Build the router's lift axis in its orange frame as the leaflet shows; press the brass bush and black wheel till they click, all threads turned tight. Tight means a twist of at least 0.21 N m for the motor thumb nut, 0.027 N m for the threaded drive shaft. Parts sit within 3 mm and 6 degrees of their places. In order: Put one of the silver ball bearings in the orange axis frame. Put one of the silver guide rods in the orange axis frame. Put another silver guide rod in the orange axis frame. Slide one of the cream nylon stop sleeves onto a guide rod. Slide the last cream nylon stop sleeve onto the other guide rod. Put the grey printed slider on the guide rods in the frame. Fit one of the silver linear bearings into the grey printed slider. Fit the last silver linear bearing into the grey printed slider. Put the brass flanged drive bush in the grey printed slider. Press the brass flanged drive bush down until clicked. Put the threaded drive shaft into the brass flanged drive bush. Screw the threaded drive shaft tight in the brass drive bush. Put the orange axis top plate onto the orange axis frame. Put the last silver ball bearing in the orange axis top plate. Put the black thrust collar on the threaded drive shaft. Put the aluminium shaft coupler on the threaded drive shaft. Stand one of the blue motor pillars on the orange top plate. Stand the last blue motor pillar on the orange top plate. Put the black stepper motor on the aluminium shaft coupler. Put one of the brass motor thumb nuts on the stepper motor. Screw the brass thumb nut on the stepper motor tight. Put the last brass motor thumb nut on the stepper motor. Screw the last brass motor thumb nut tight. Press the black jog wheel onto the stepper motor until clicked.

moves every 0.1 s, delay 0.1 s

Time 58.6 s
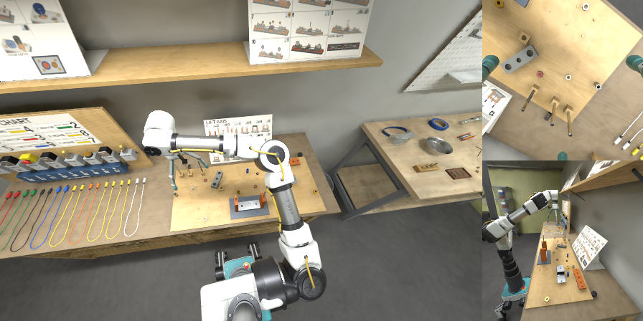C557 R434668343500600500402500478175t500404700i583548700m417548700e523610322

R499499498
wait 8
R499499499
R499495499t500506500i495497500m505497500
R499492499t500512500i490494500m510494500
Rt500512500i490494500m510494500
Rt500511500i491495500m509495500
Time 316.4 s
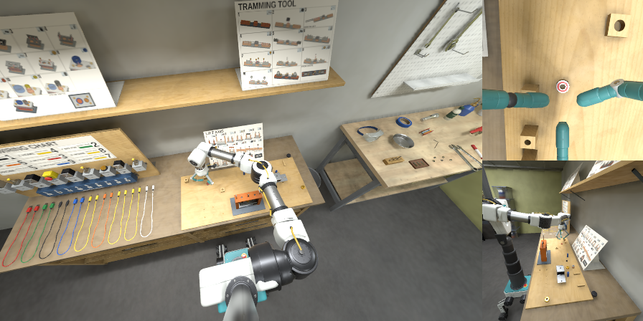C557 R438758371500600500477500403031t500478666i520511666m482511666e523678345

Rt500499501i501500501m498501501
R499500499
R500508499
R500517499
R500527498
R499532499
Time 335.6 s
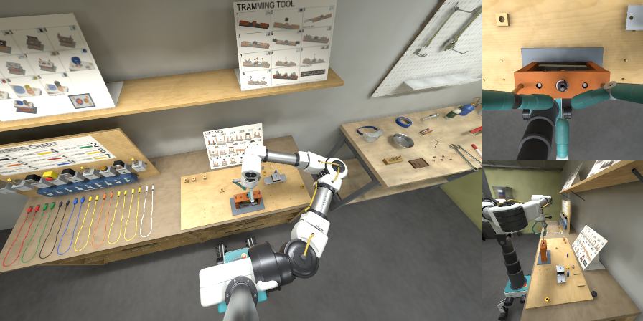C557 R508716336499600502595501469023t500482667i515509667m485509667e596657335

hold
hold
hold
hold
hold
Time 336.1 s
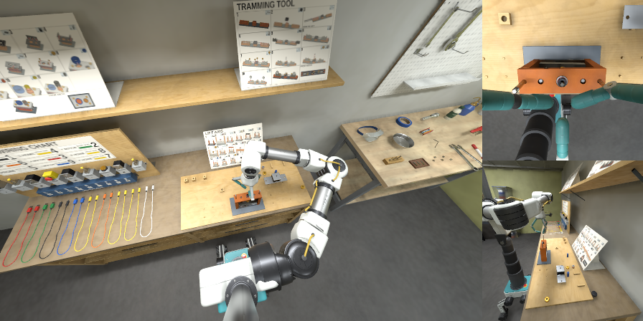C557 R508712335500600501595500468023t500482667i515509667m485509667e595654335

hold
hold
R498500499
hold
hold
R499499498
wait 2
Rt500497504i503502504m497502504
Rt500480519i516510519m483510519
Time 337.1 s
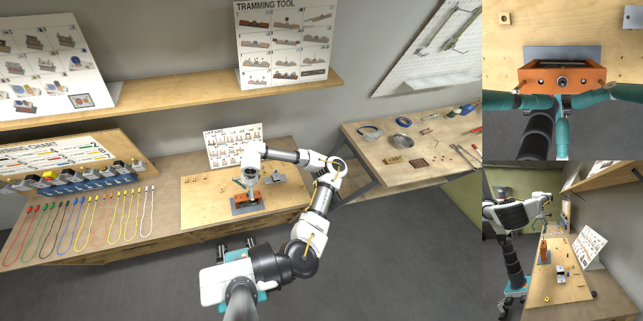C557 R508712335500600501595500468023t500482667i515509667m485509667e595655336

Rt500452530i541524531m459524531
Rt500437524i550529525m450529525
Rt500451510i541523511m459524511
Ri526515501m474515501
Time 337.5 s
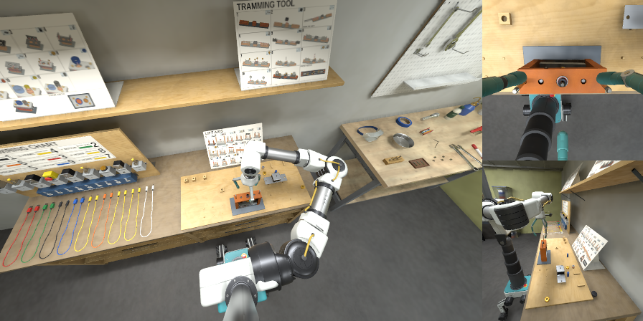C557 R508712335500600501595500468122t500430699i557533699m443533699e595655336

Rt500491499i513507499
Rm495503499
hold
R502502504500502500500t500506500i495497500m505497500
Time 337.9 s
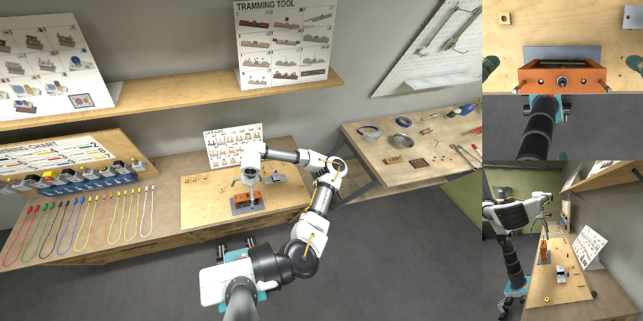C557 R508712335500600501595500468175t500404699i583548700m417548700e595655336

R506506514500506500500t500512500i490495500m510494500
R513513529500512500500t500512500i490495500m510494500
R520520545500519500500t500512500i491495500m509495500
R527526558500524500500t500512500i491494500m510495500
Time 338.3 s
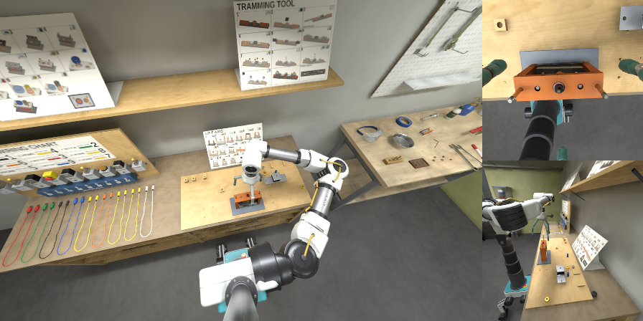C557 R510715340500600500593500463157t500416700i573543700m427542700e597656335

R530529565500527500500t500512500i491494500m510495500
R532530568501527500500t500512500i491495500m509494500
R532531568501528499500t500512500i491495500m509494500
R532531568501528499500t500512500i491495500m510494500
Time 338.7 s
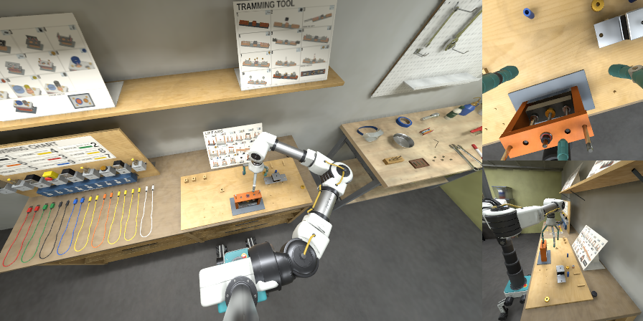C557 R519724361500600499578500438128t500432700i562536700m439536700e602660331

R531531569501528499500t500512500i491495500m510495500
R531531569501528500500t500512500i490495500m510494500e491508506
R531531568502528500500t500512500i490494500m510494500
R528533561502525500500t500512500i490494500m510494500
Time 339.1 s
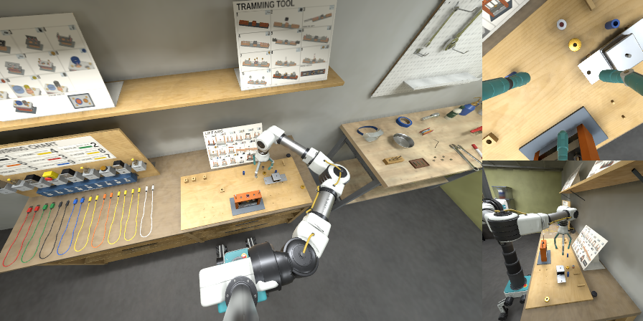C557 R530735384500600498554499416098t500448700i550529700m452528700e600664331

R522536548502520499500t500512500i490494500m510494500
R514536532502514499500t500512500i490494500m510494500
R506530517t500512500i489494500m511494500
R502521506t500512500i489494500m511494500
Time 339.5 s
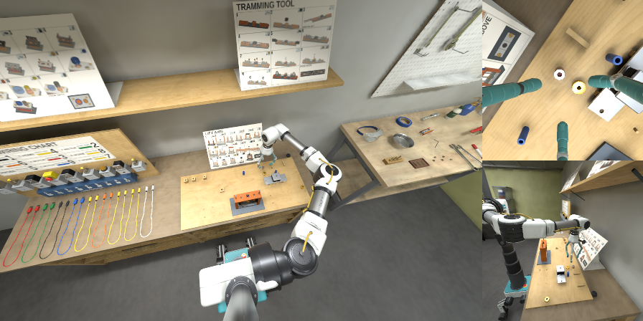C557 R538747402500600499531499405067t500465700i537521700m465520700e595668334

Rt500505500i489494500m511494500
Rt500502499i498498499m502499499
Rt500507498i493496498m507496498
R499499499500500500500t500502500i497498500m503499500
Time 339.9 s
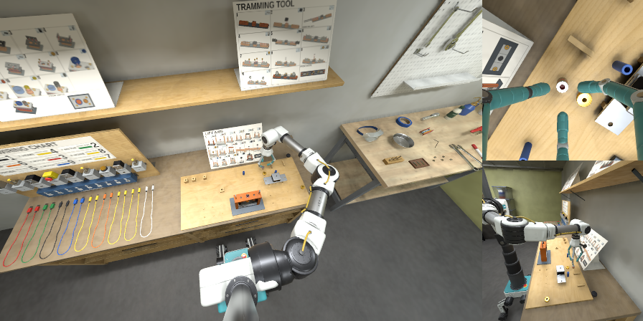C557 R539753404500600500528500404041t500474699i525514700m477514700e594670335

Rm503498501
Rt500500501i499500500m501499500
R499500498t500499500i498499500m500499500
R499507498
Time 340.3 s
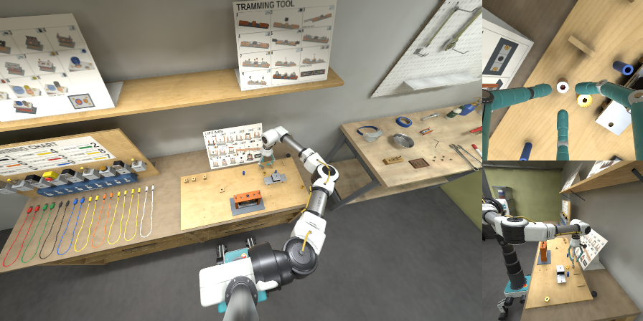C557 R539753404500600500529500404035t500477699i522512699m480512699e594670335

R499516498t500499500
R499525499
R499528499
R499525499
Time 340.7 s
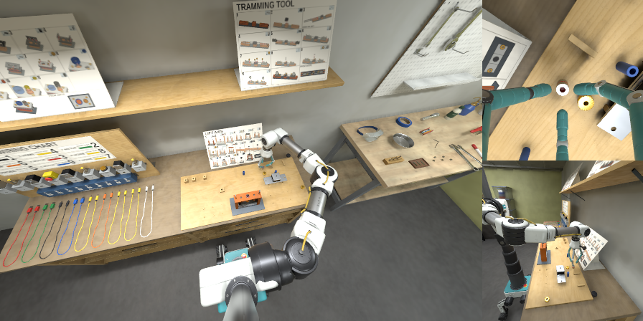C557 R539758404500600500529500404034t500477699i520512699m480511699e593673335

R500519498
R499511498
hold
hold
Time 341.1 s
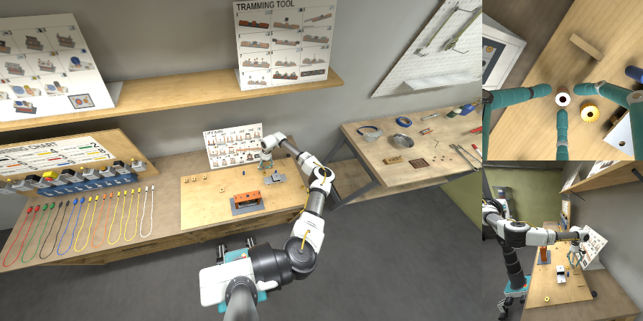C557 R539765404500600500528500404034t500477699i520512699m480511699e592676335

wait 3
R500498499
R500497500
hold
hold
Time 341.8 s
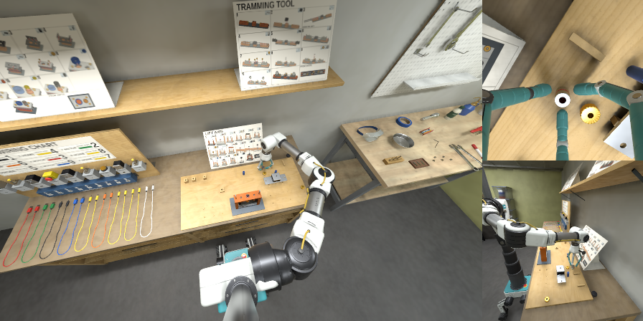C557 R539766404500600500529500404034t500477699i520512699m480511699e592676335

hold
Rt500502500i498499500m502499500
Rt500508500i496498500m507496500
Rt500504500i496498500m504498500
Rt500504500i496498500m504498500
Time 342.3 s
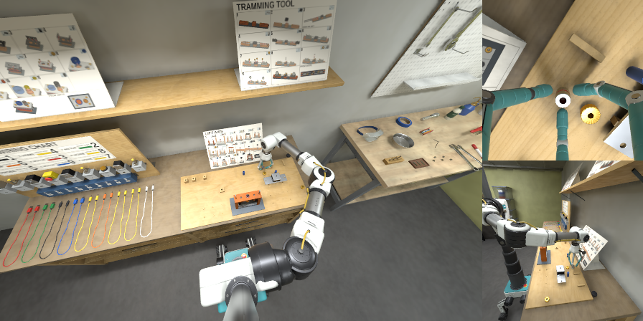C557 R539766404500600500528500404028t500480699i518511699m482510699e592676335

Rt500504500i496497500m504498500
Ri496497500
Rt500504499i495497498m505497498
Rt500507497i490494496m510494496
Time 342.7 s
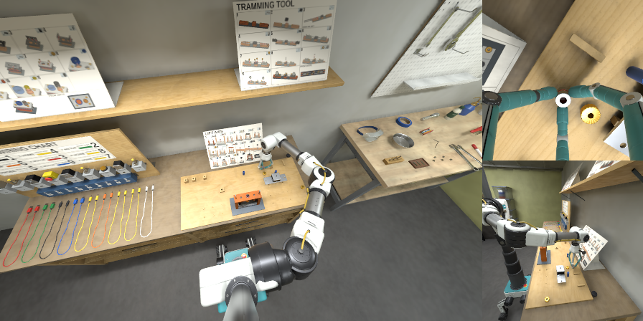C557 R539766404500600500528500404017t500485699i513508700m487507700e592676335

R499497498t500509496i489494495m512493495
R499487497t500508497i489494496
R497475494500499500500
R492462483500494500500
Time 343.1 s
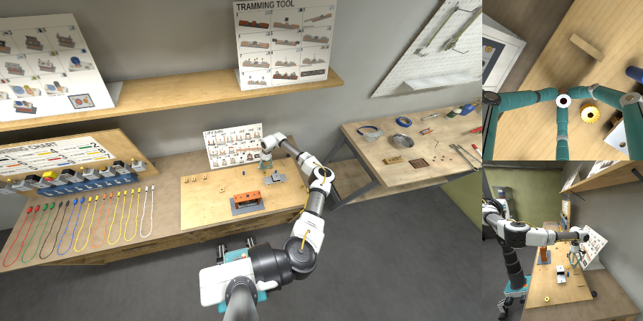C557 R539765404500600500529500404014t500487698i512507699m488507699e593676334

R485454468500488500500t500507498
R478453452500482500500
R474457441500478500500
R471460435499476500500t500508498i488493496m513493495
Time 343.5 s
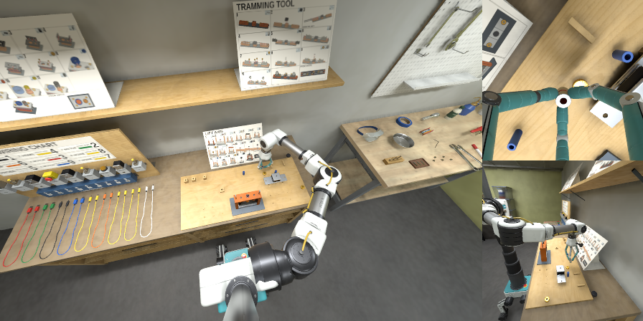C557 R535751396500600500539500408014t500487698i512507699m488506699e598670332

R470462433499475500500t500510497i486492495m515492494
R469462433499474500500t500511496i485491494m517491493e509485495
R469463433499474500500
R469462432499474500500i484491494
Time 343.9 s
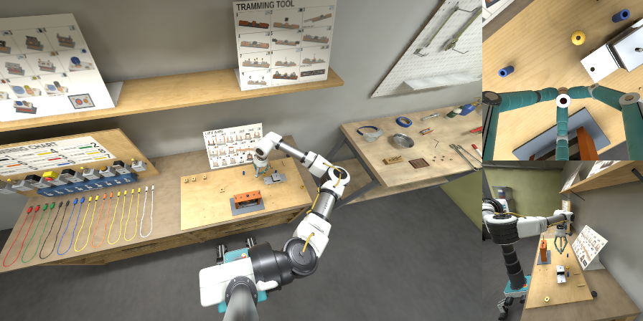C557 R525739374500600501563501423014t500487698i512507699m488506699e602666330

R470462432499475500500
R470463433498475500500
R470464435498476499500
R473468441499478499500
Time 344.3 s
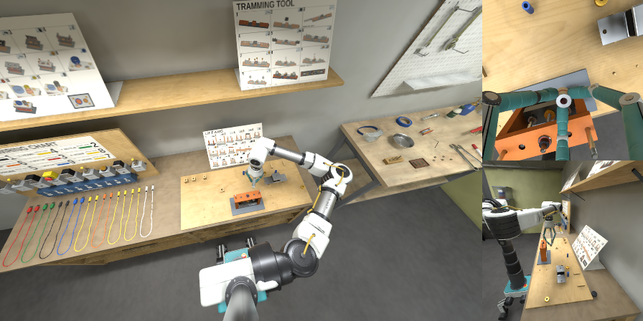C557 R515726352500600501583501445014t500487698i512507699m488507699e601661331

R477474449499481500500
R484488463499486500500
R490500478
R495505489499496500500
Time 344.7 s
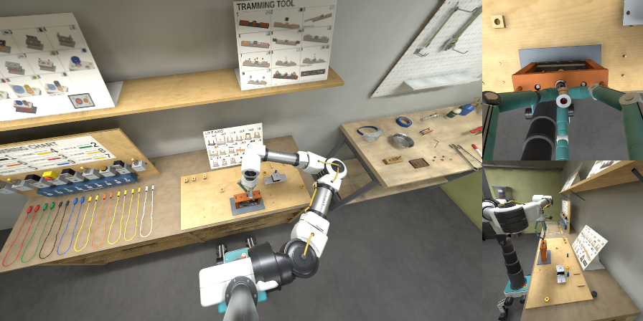C557 R508717335500600501594500465014t500487698i512507699m488507699e595657336

hold
hold
hold
hold
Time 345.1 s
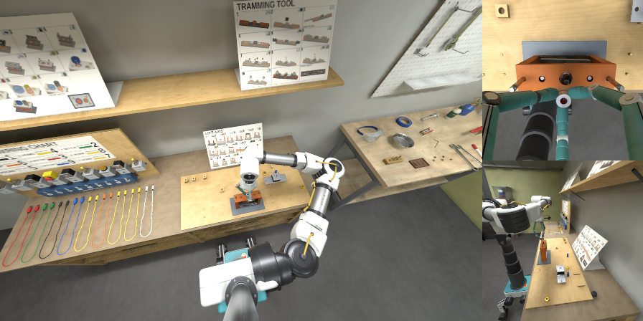C557 R507719332500600500595500469014t500487698i512507699m488507699e594658336

hold
hold
hold
R499500499
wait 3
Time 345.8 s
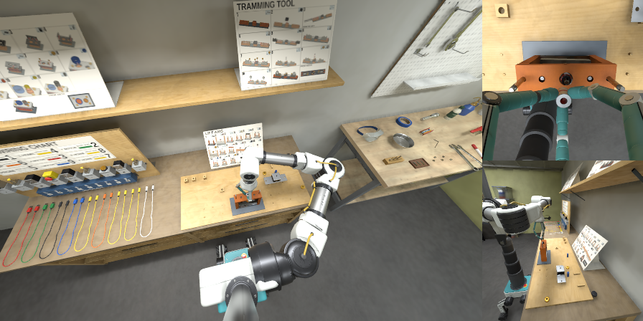C557 R507719332500600500595500469014t500487698i512507699m488507699e594658336

R499501503501500499500
R500502507501500498500e502496499
R500503508501500497500t500510497i483492493e502497500
R500502506501500498500
R500503503
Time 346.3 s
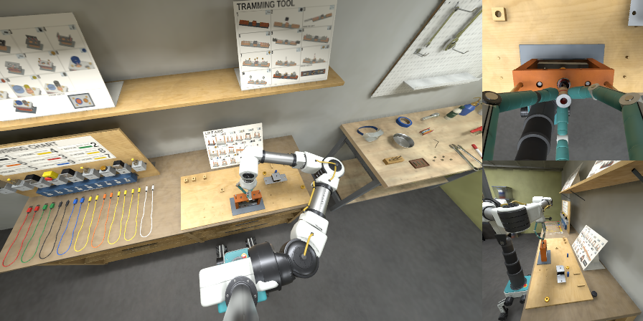C557 R507720334502600501595498469014t500487698i512507699m488506699e594658336

R500505501
R499507499
R499507499i485489493m518493493
hold
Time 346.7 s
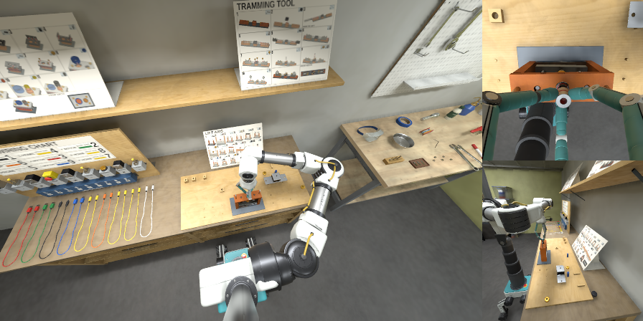C557 R508722335502600501595498469014t500488698i511508699m488505699e593658337

hold
hold
hold
R499503498
R499505498m518494494
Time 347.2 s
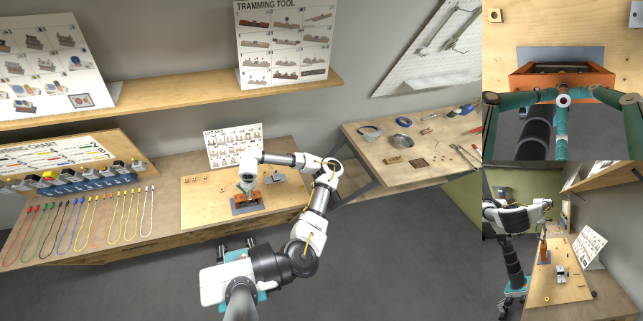C557 R508723335502600501595498469014t500487698i512507699m488506698e593659336

R499505498
hold
hold
hold
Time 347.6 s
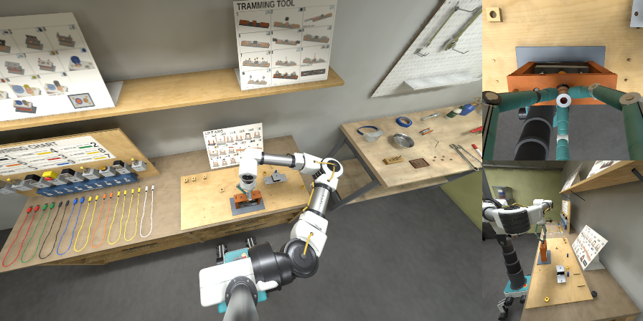C557 R507724335502600501595498469014t500487698i512507699m489507699e593660336

Rt500505499i491495497m508496497
R499499499t500501500i499500500m500499500
Rt500499500i501501500m499500500
Rt500499500i501501500m499501500
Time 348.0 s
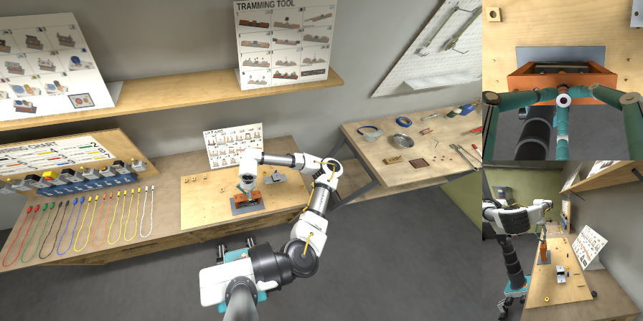C557 R508724335502600501595498469015t500486699i513507699m488507699e593660337

Rt500498500i502501500m499501500
Rt500497500i502501500m498501500
Rt500496500i503501500m497502500
Ri503501500m496502500
Rt500497500i502501500m497502500
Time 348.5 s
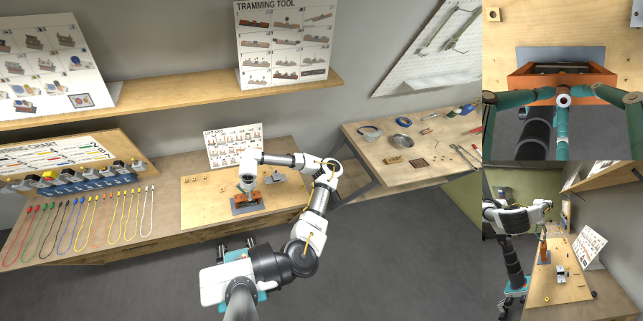C557 R507725335502600501595498469023t500482699i516509699m485509699e593660336

Ri501501500
R499493499m499501500
R499484500
R497474508501502500500t500499500
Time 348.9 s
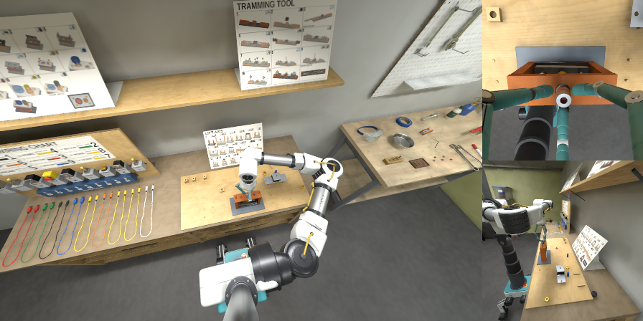C557 R508724335502600501595498469029t500480699i518510699m482511699e593659336

R495469521500506500500t500499500
R492479537500512500500t500499500
R490501551500518500500t500500501
R490521560500520501500
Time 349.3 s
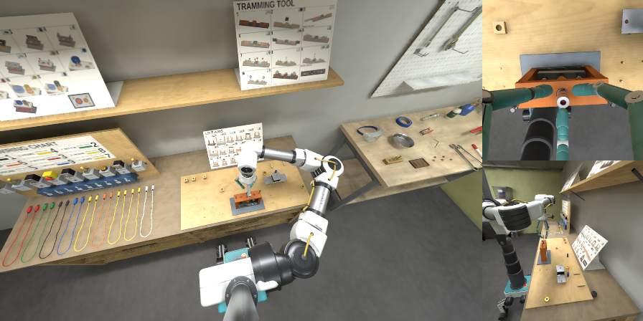C557 R506716342502600501593498463030t500479699i518510699m482511699e592656338

R492532565500520501500
R495535566501519501500e490515505
R496535567501518501500e487514506
R497536566501518501500e484513507
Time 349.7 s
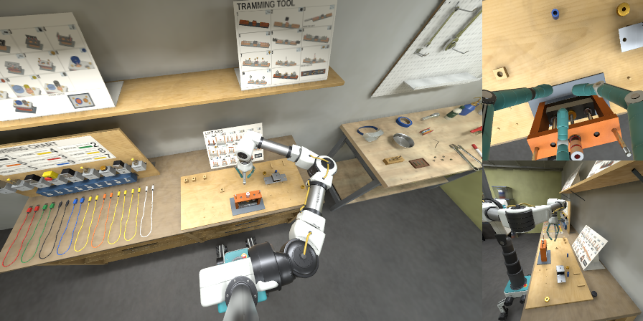C557 R503724362502600499582498443030t500479700i518510699m482511699e587660340

R497537564501518501500
R498538556502516501500
R499539542502513500500
R499536526502508500500
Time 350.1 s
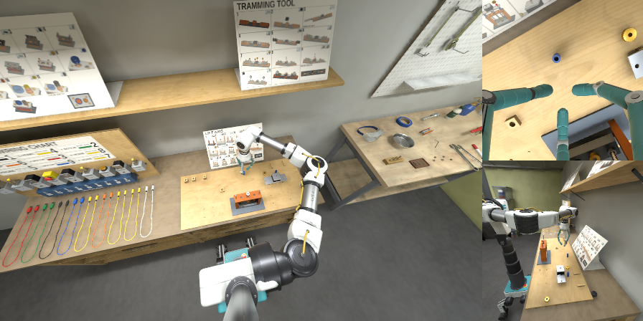C557 R503737384501600498569498427030t500479700i518510699m482511699e580665342

R499529512
R499519504
hold
hold
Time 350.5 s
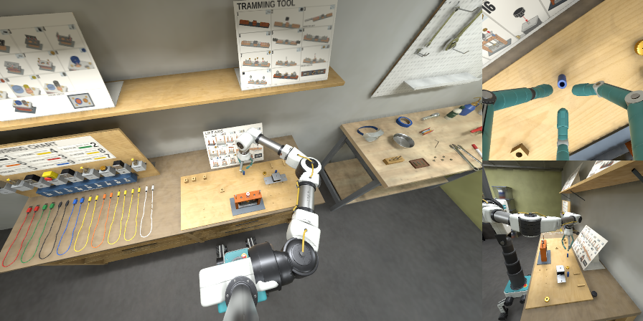C557 R503748391501600499563499423030t500479700i518510699m482511699e577669343

R499500499
hold
hold
R499508499
R499517499
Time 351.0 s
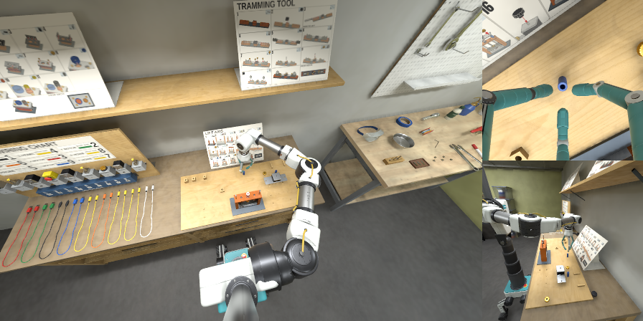C557 R503749391501600500563500423030t500479700i518510699m482511699e577670343

R499526498
R499529498
R499525498
R499520499
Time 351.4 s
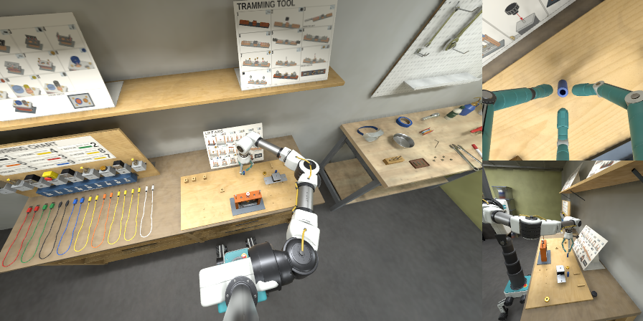C557 R502756391501600500563499423030t500479700i518510699m482511699e576673343

R499511499
R499505499
hold
hold
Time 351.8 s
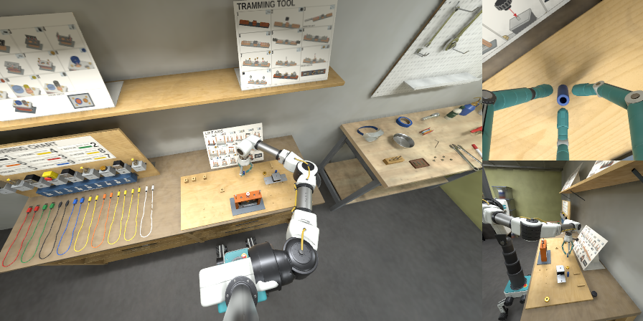C557 R502762391501600500563500423030t500479700i518510699m482511699e576676343

hold
Rt500503499i498499500m502499500
Rt500506499i493496500m506496500
Rt500505500i496498500m508495500
Rt500504500i496498500m503498500
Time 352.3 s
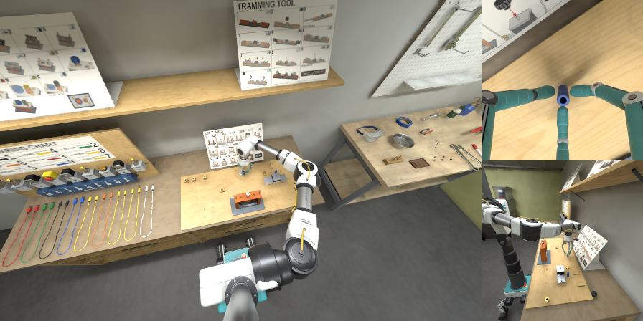C557 R502762391501600500563500423020t500483699i514508699m486508699e576676343

Rt500504500i497498500m503498500
Rt500501500i498499500
Rt500504499i494496498m508496498
Rt500509497i488493495m513493495
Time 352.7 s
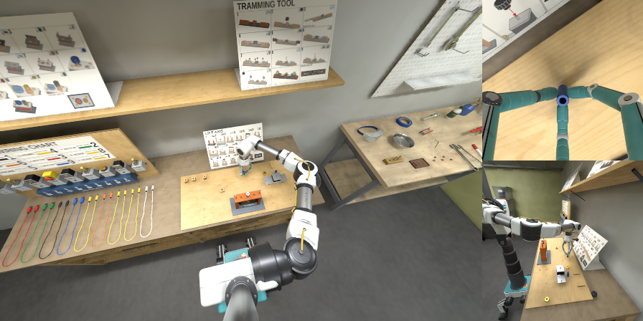C557 R502762391501600500563500423014t500486699i512507699m489506699e576676343

R499497499t500511496i485492494m515492494
R499487499
R499474498i485492494
R500457497
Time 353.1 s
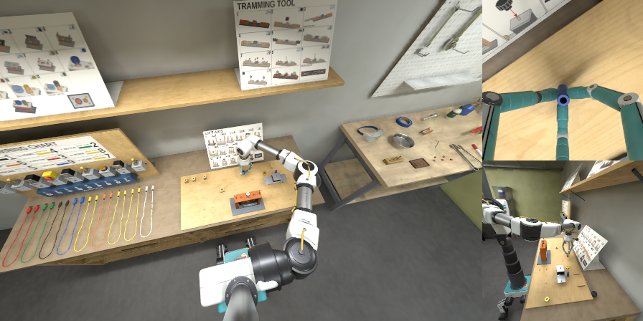C557 R502760391501600500563500423010t500488698i511506699m491505699e576675343

R501444495
R504438489
R507436481500499500500
R511438470500494500500
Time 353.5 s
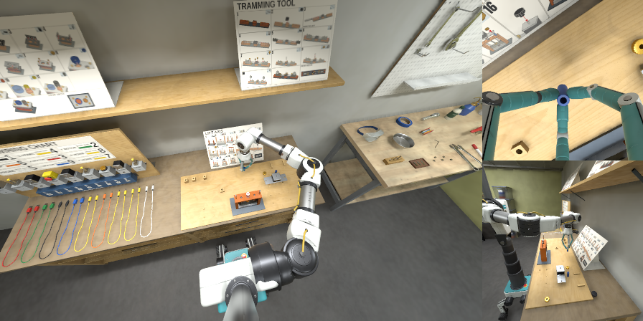C557 R503742389500600500563500423010t500488698i511506699m491505699e579668343

R516441459499487500500
R520448448499482500500
R524455439499480500500e540482479
R527462434499480499500e541483476
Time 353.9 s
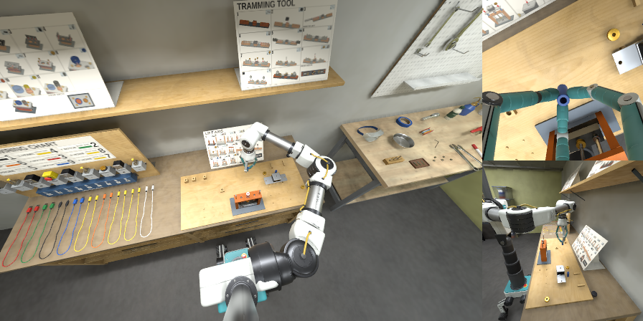C557 R509723376500600501574501433010t500488698i511506699m491505699e588660339

R528465430499479499500
R527468430499480499500
R526470431499480500500
R524474438499482500500
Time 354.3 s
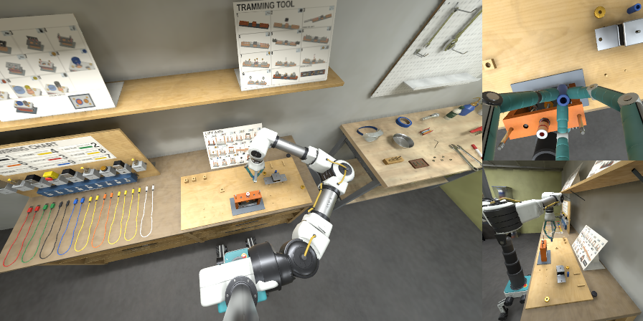C557 R518713354500600501587501452010t500488698i511506699m491505699e601656331

R521479446499484499500
R514491462498489499500
R507502476
R502506489498497500500
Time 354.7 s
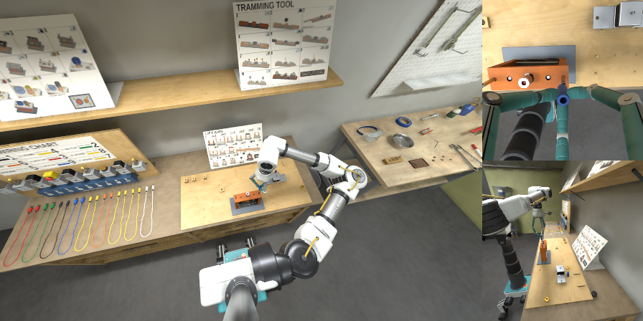C557 R525707338500600501594501467010t500488698i511506699m491505699e609654325

Rt500508497m514494494
hold
R499499498
hold
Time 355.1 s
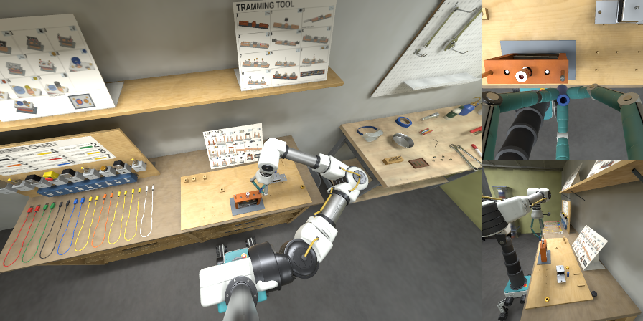C557 R525709336500600500595500469010t500488698i511506699m491505699e611655323

hold
R498501502501500499500
R497502506501500498500
R496503507501500498500
R497502506501500498500
R498503503
